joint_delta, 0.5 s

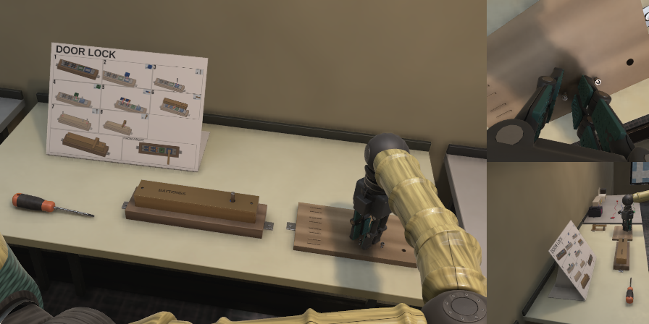R joints 145 73 28 100 -78 -80 56, 653 -605 41, 0 0 -100, -61 -79 0, 24. Torso joints 522. Base. Camera -261 -536 910, 76 19 -62, 28 -96 5

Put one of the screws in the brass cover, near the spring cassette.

R502503499502496503501476
